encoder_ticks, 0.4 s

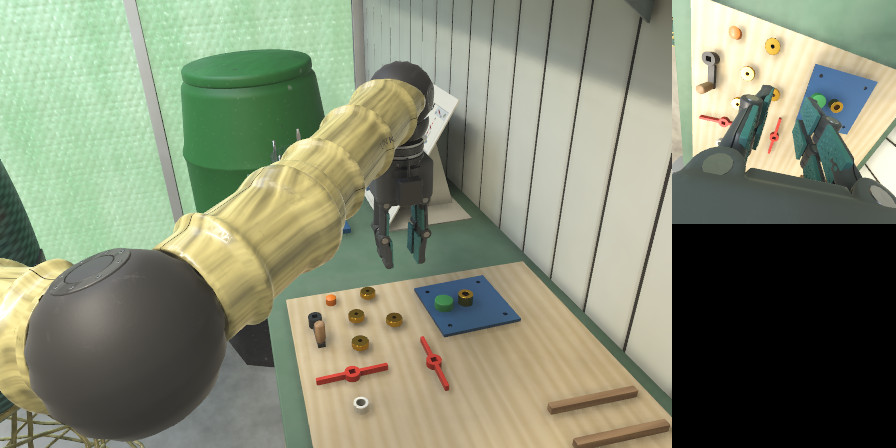R joints 112 52 77 101 -75 -92 -33, 742 -269 137, 0 1 -100, 99 -14 0, 36. Torso joints 527. Base. Camera 445 -900 555, 26 84 -47, 94 -33 -6
3327,2634,2927,3202,1190,1003,1668,36,527,0,0,2048

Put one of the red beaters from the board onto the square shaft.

3308,2722,2905,3196,1150,1013,1580,36,527,0,0,2048
